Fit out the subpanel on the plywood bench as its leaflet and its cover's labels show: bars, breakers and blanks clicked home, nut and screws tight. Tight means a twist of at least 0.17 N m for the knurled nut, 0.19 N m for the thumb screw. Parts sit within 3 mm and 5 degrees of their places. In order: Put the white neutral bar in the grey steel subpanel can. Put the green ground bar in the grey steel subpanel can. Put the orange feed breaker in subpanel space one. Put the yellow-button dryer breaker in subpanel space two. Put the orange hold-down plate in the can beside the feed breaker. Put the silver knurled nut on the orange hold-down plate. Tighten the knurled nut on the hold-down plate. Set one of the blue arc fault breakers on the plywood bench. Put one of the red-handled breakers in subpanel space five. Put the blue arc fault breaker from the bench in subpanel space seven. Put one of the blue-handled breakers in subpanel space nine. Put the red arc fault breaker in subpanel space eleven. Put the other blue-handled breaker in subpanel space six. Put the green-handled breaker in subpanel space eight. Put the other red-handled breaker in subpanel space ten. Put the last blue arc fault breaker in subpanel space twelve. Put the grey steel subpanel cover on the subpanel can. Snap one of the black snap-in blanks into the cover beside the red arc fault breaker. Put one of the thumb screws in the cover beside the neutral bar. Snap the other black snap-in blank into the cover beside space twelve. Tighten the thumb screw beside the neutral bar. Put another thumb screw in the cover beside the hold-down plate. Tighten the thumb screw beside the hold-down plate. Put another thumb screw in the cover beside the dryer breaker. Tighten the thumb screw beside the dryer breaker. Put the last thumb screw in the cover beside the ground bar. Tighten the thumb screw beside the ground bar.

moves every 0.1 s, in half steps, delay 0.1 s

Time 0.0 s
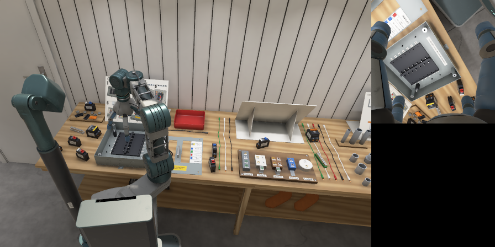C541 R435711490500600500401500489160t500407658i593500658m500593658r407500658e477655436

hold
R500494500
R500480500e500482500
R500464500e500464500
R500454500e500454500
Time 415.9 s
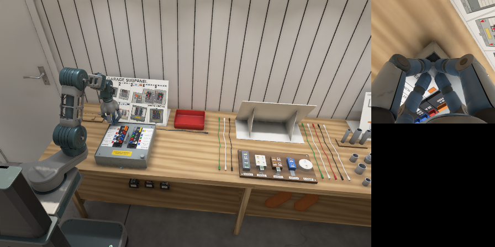C541 R391764561500600500597500477014t500483658i517500658m500517658r483500658e378655505

R501508498500614500500m500498500r502500499
R500508500498614499500
R500506500498616499500t500502499
R500506500500608500500r503500499
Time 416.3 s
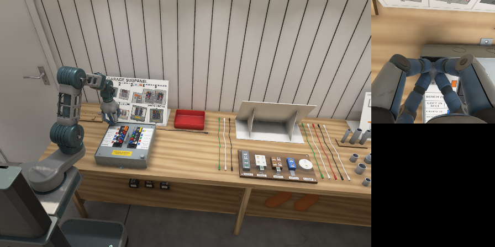C541 R391764561500600500548500412014t500483658i517500658m500517658r483500658e375654507

R501506498500568500500m500498499e500500503
R501506498500526500500
Ri498500499
hold
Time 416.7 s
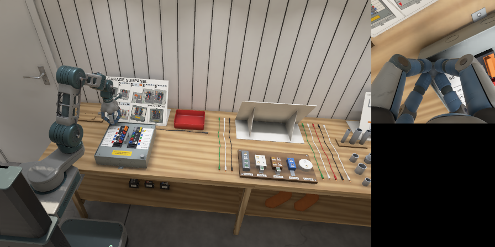C541 R391764561500600501521501402014t500484658i516500658m500517658r483500658e375654506

Rt500499499i501500499m500500499r501500498
R500498500i502500499m500501499
R500492500499494502500t500501499i499500499m500498499r503500498
R500490500500456500500i498500499m500497498
R500496500500414500500t500505498i492500497m500491496r508500497
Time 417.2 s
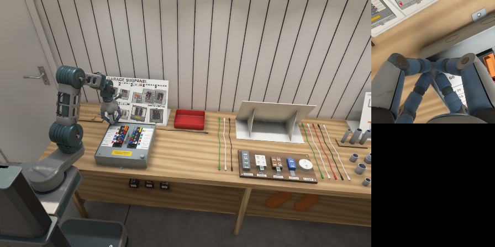C541 R391763561499600500526500403014t500483657i517500657m500517657r484500656e375654506

R500500500500392500500t500505498i491500496m500491496r507500497
R500500500500388500500t500502500i497500499m500497499r502500499
R501498498500388500500t500507496i489500494m500489494r510500494
R500500500500388500500t500499500i499500500m500499500r501500500
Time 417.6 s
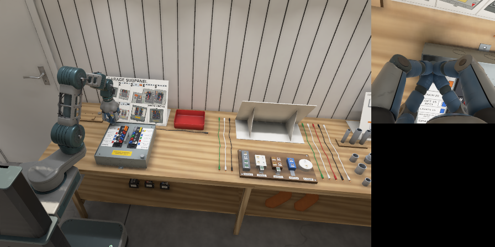C541 R391762561500600500587500450005t500487656i512500655m500512655r488500655e377654505

R500502500500388500500t500496502i505500503m500505503r495500503
R500500500500388500500
R500500500500388500500e516506492
R500500500500388500500
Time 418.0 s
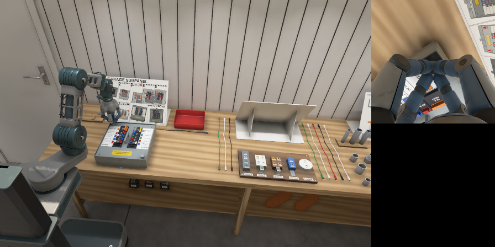C541 R391762561500600500595500531011t500484657i515500657m500515657r485500657e379655504

R501500498500388500500
R500500500500388500500
R500500500499388502500
R500500500499388502500
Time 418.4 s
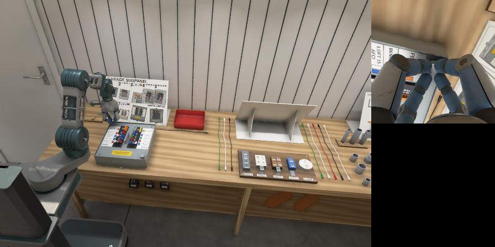C541 R391762561501600500541500591013t500484657i516500657m500516657r484500657e381656503

R500500500500388500500
R500500500500388500500
R500500500500388500500
R500500500500388500500
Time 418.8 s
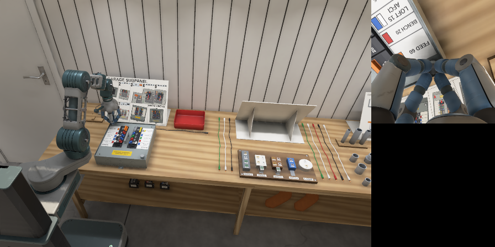C541 R391762561500600500460500592013t500484657i516500657m500516657r484500657e382657502

R500500500500388500500
R500500500500388500500
R500500500500388500500
R500500500502388501500e509508492
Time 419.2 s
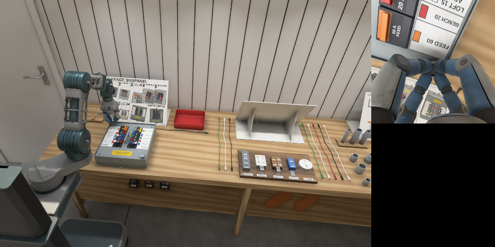C541 R391763561500600500405500532013t500484657i516500657m500516657r484500657e383658501

R500500500502388501500
R501502498500396500500
R500508500500434500500
R498514499500482500500
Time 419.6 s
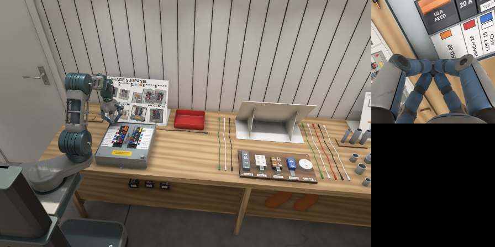C541 R391763561500600500410500457013t500484657i516500657m500516657r484500657e385659501

R500510500500542500500
R500508500500590500500
R500508500500612500500
R500508500498614499500m500501501
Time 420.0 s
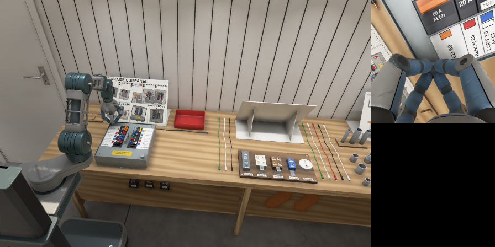C541 R391764561500600501400500493012t500484657i516500657m500515657r484500657e384658501

R500508500498614499500r499500501e498502506
R500508500500616500500m500502501
R501508498500616500500
R500508500499616502500t500500501
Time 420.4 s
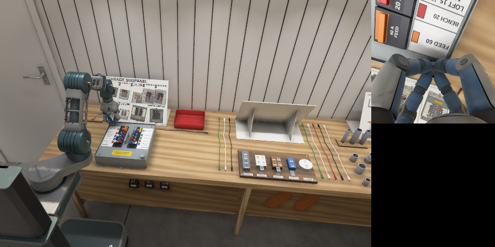C541 R391764561500600501428500569014t500484657i517500658m500516658r484500658e383658502

R500508500499616502500
R500508500499614502500i499500500
R500508500497614500500t500501500
R500508500498616499500m500499500
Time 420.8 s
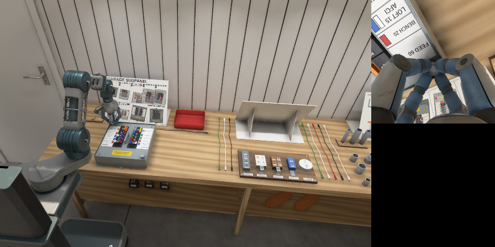C541 R391764561500600500503500600015t500483658i517500658m500517658r483500658e382657503

R500506500500616500500
R500506500500614500500t500501499
R500508500500614500500i498500499
R500508500500616500500m500498499
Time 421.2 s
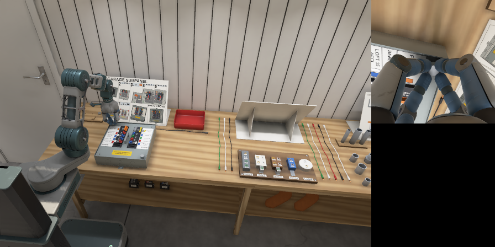C541 R391764561500600500576500565015t500483658i517500658m500517658r483500658e380656504

R500506500500616500500e496500505
R500506500500614500500r501500500
R501506498500614500500r501500499
R500506500500616500500t500502499m500498499
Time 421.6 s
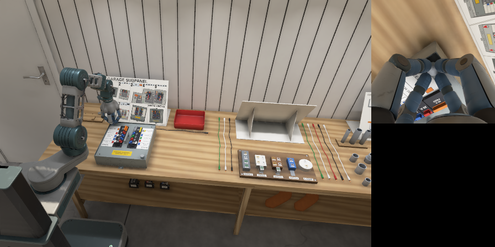C541 R391764561500600500599500488015t500483658i517500658m500517658r483500658e378655505

R500506500500616500500m500497499r502500499
R501506498499616502500
R500506500499614502500i498500500
R500506500498606499500
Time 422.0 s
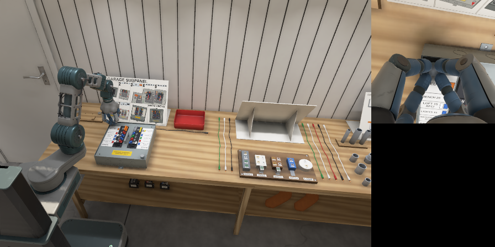C541 R391764561499600500557501418014t500483657i517500657m500517658r483500658e376654506

R500506500498570499500
Ri498500499
R501506498500506500500m500496498r503500499
Rt500502500
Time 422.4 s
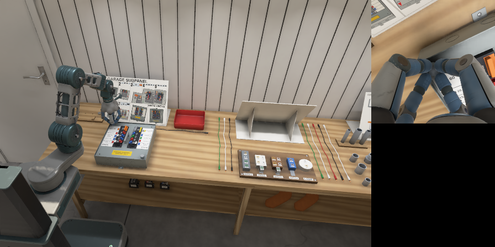C541 R391764561500600500520500402014t500484657i516500658m500517658r483500658e374654507

Rt500499500i500500499m500499498r500500499
R500498500i501500499
R500490500500494500500t500501499i498500499m500496498r503500499
R500490500500456500500m500498499r503500499
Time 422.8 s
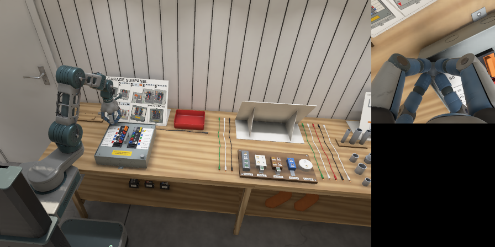C541 R391763561500600500522500402014t500483657i517500657m500516656r483500657e374654506

R500496500500412500500t500506497i492500496m500493497r508500496e515502491
R501500498500392500500t500506497i492500496m500494497r508500496
R501500498500388500500t500501500i498500500m500499500r502500500
R499500502500388500500t500503498i493500497m500494497r507500497
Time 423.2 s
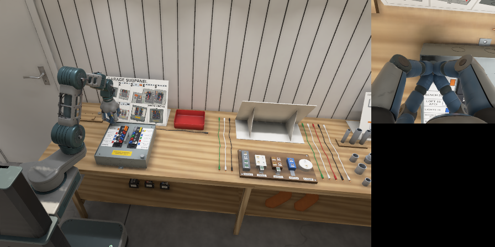C541 R391763561500600500581500441006t500487655i512500655m500512655r488500655e377654505

R499500502500388500500t500508496i486500493m500487493r514500493
R501500498500388500500t500497502i505500502m500504503r495500502
R501500498500388500500i506500503r494500503
R500500500499388502500
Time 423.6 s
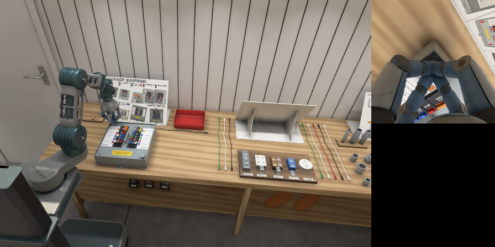C541 R391763561501600500598499521009t500486657i513500656m500514656r487500656e379655504

R500500500499388502500
R500500500500388500500
R500500500500388500500
R500500500500388500500e513508493
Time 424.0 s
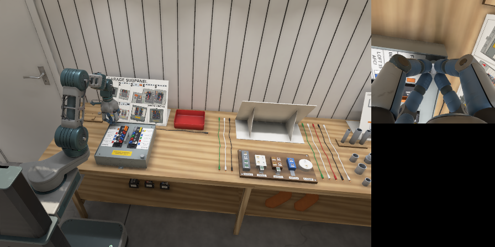C541 R391763561500600500550500586012t500484657i516500657m500516658r484500657e380656503

R500500500500388500500
R501500498500388500500
R499500502500388500500
R497502500500388500500
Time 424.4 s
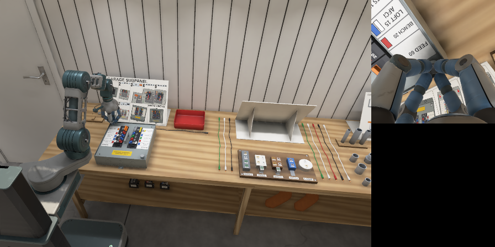C541 R391763561501600500470500595012t500484657i516500657m500516658r484500657e382657502

R501500498500388500500
R500500500500388500500
R500500500500388500500
R500500500500388500500
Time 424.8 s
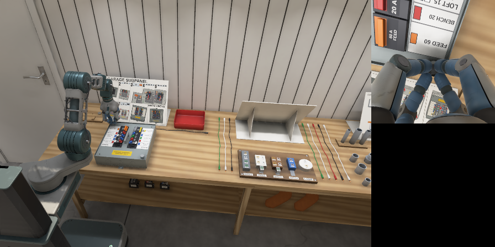C541 R391763561500600500409500542012t500484657i516500657m500516658r484500657e383658501

R500500500500388500500
R499500502500388500500
R500502500500396500500
R500508500500434500500
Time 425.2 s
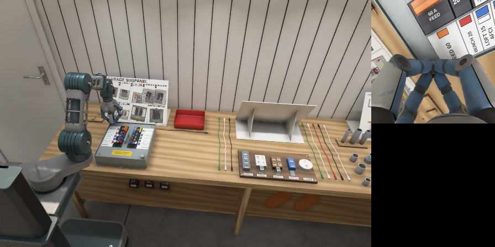C541 R391763561500600500407500463012t500484657i516500657m500516658r484500657e384659501

R501514498500482500500
R500510500500542500500e504506501
R500508500500590500500
R500510500500610500500t500499500
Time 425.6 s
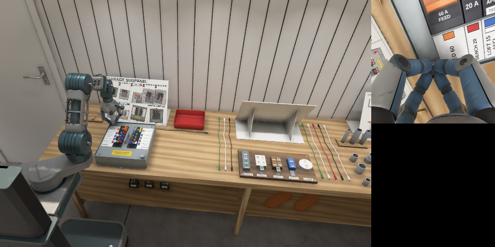C541 R391764561500600500401500483012t500484657i516500657m500516658r484500657e385659501

R500510500500614500500i501500500r499500500
R500508500500616500500
R500508500499616502500m500501500
R500508500499616502500i501500501r499500501
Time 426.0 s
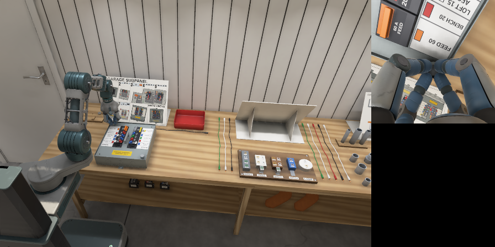C541 R391764561500600501421500561013t500484657i516500657m500516657r484500657e384658502

R500508500497616500500
R500508500498614499500t500500501r498500501
R500508500500614500500
R501508498500616500500r498500501
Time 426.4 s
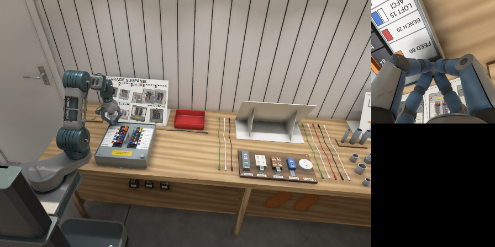C541 R391764561501600500492500600013t500484658i517500658m500516657r484500657e382657503

R500508500499616502500e498502506
R500508500499614502500
R500508500500614500500
R500508500500616500500i499500500
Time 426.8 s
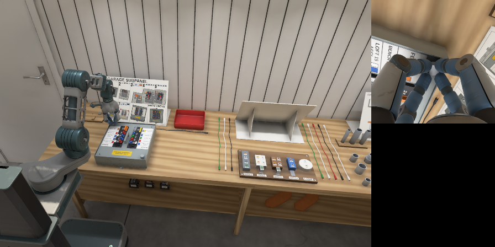C541 R391764561500600500569500573014t500484658i517500658m500517657r483500658e381656504

R500508500500616500500m500500501
R501508498500614500500r501500500
R501506498500614500500
R500506500499616502500m500499500r502500500
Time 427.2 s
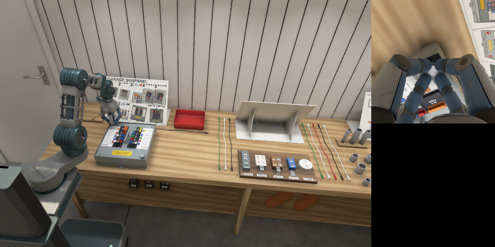C541 R391764561500600500600500498015t500483658i517500658m500517658r482500658e378655505

R500506500497616500500e495500509
R500506500498616499500t500501499i498500499
R501506498500614500500m500498499r503500499
R501506498500614500500
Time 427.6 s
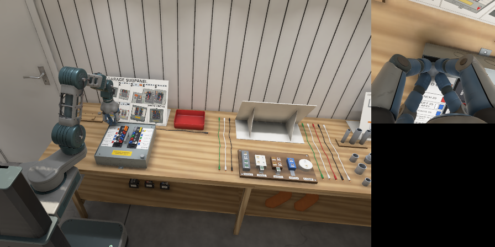C541 R391764561500600500565500424015t500483658i517500658m500517658r482500659e377655506

R500506500500608500500r503500498
R500506500498570499500i498500499m500498499
Rr504500498
R500506500500506500500i497500499m500497499
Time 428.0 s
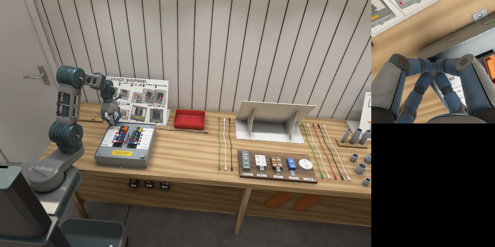C541 R391764561500600500521500402015t500483658i517500658m500517658r482500658e375654507

Rt500502499
hold
R500504500t500499499i500500499m500499499r502500498
R500498500m500500499
R500490500500494500500t500501500i498500499m500497499r504500498
R500490500500454500500t500503499i494500497m500493497r507500497
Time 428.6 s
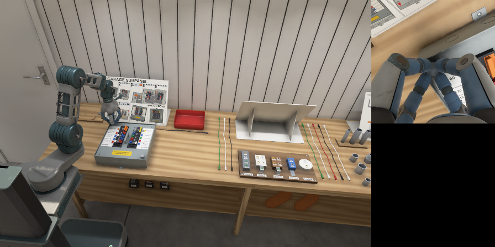C541 R391764561500600500520500402016t500482657i517500657m500518657r483500657e375654506

R500496500500412500500t500505498i491500496m500491496r508500497
R500500500500392500500t500505498i492500496m500492496r507500497
R500500500500390500500t500501500i499500500m500499500r501500500
R500500500500388500500t500505498i492500496m500491496r508500496e516506492
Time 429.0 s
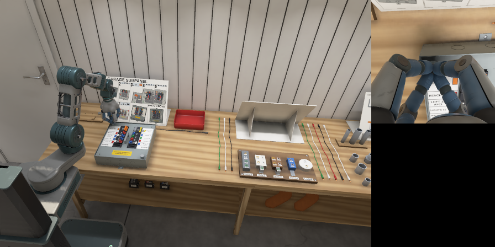C541 R391763561500600500575500433006t500487655i511500655m500512655r489500655e376654505

R500500500500388500500t500497502i505500503m500504502r495500503
R501500498500388500500
R500500500500388500500
R500500500500388500500
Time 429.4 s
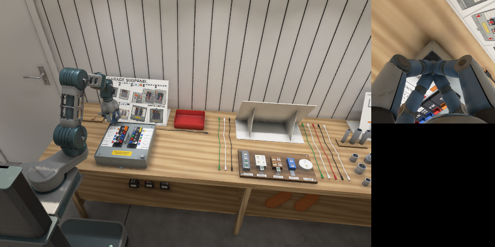C541 R391763561500600500599500510011t500484657i515500657m500514657r486500657e379655504

R500500500499388502500
R500500500499388502500
R500500500500388500500
R500500500500388500500
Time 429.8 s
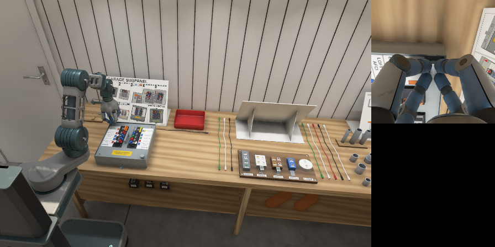C541 R391763561500600500559500581012t500484657i516500658m500515657r484500658e381656503

R500500500500388500500
R500502500500388500500
R500500500500388500500
R500500500500388500500e512508492
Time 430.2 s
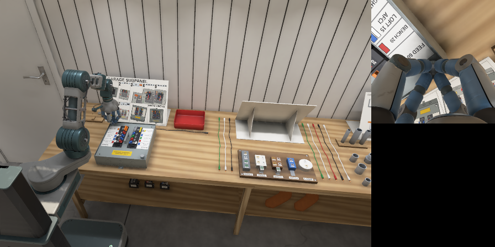C541 R391763561500600500480500598012t500484657i516500658m500515657r484500658e382657502

R500500500500388500500
R501500498500388500500
R500500500500388500500
R499500502500388500500
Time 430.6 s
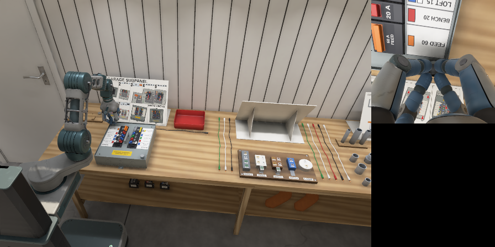C541 R391763561500600500414500551012t500484657i516500658m500515657r484500658e384658501

R500500500500388500500
R498500499500388500500
R500500500500394500500
R500508500500434500500
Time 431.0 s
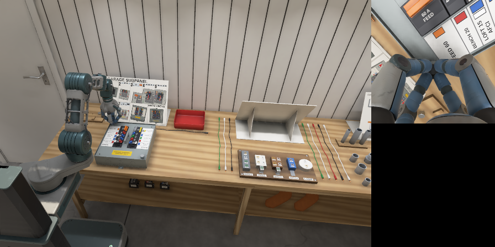C541 R391763561500600500404500471012t500484657i516500658m500515657r484500658e385659500

R500516500500476500500
R500514500
Rt500505497i492500496m500494497r508500496
hold
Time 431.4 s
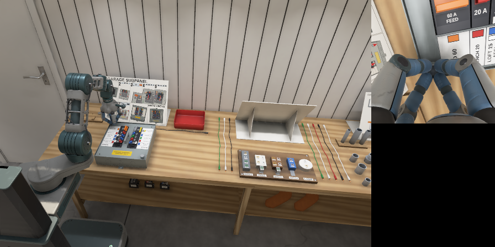C541 R391764561500600500412500452010t500485657i515500657m500515656r485500657e385659501

R501512498t500505498m500494497
R501514498
R501516498
R501518498
R501520498
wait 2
R501522498
R501522498499508502500
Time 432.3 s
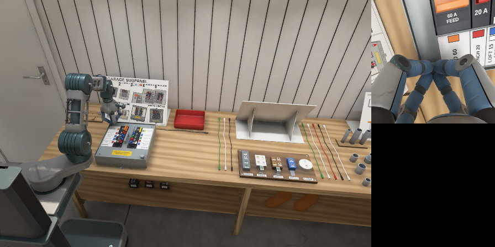C541 R391764561500600501412501452009t500487656i515500657m500514656r486500656e385660501

R501522498499538502500
R501522498497568500500
R500522500497584500500
R500522500497590500500e499506507
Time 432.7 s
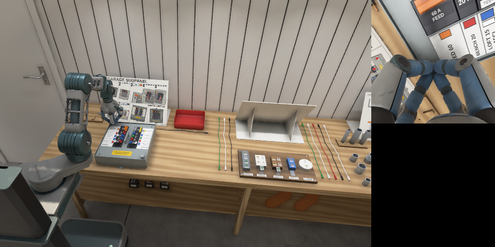C541 R391764561500600501400500491009t500487656i515500657m500514656r486500656e384659502

R500522500497590500500
R500522500499590502500
R500522500499590502500
R500522500497588500500
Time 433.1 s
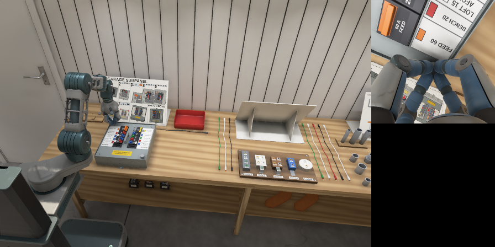C541 R391764561500600501416500554009t500487656i515500657m500514656r486500656e384659502

R500522500497588500500
R500522500499590502500
R500522500500590500500
R500522500497588500500
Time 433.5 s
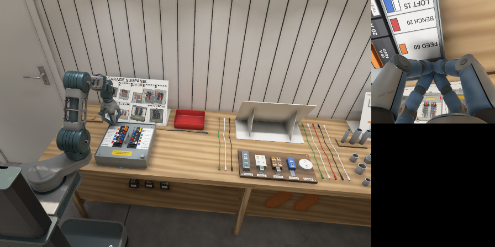C541 R391764561500600501465499594009t500487656i515500657m500514656r486500656e383658503

R500520500497588500500
R500520500499590502500
R500520500500590500500e501504508
R500520500500590500500
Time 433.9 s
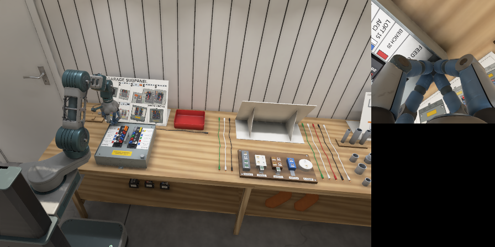C541 R391764561500600500528500596009t500486656i515500656m500514656r486500656e382657504

R500520500499588502500
R500520500499588502500
R500520500500590500500
R500520500498590499500
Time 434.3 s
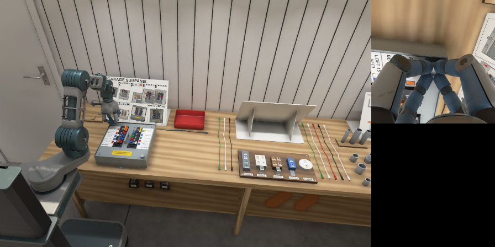C541 R391764561500600501580500560009t500486656i515500656m500514656r486500656e381656504

R502520501497590500500
R502520501499590502500
R502520501500590500500
R500522500500590500500
